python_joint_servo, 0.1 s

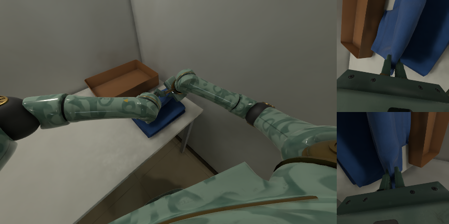R joints 51 39 -49 107 60 -87 -39, 583 -186 123, 61 15 -78, 69 39 62, 11. L joints 92 4 -105 98 78 -107 71, 511 -20 122, 62 11 -78, -69 -40 -61, 11. Torso joints 320. Base. Head -20 52. Camera 145 -26 549, 58 -21 -78, -34 -94 0
right.servo_j([0.887, 0.679, -0.861, 1.869, 1.047, -1.526, -0.685])
right.gripper.move(0.011)
left.servo_j([1.608, 0.073, -1.839, 1.710, 1.370, -1.865, 1.241])
left.gripper.move(0.011)
torso.move(0.320)
base.move(0.000, 0.000, 0.000)
head.move(-0.352, 0.900)

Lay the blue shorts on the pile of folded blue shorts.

right.servo_j([0.819, 0.721, -0.858, 1.919, 0.976, -1.460, -0.682])
right.gripper.move(0.007)
left.servo_j([1.583, 0.039, -1.874, 1.720, 1.347, -1.901, 1.315])
left.gripper.move(0.007)
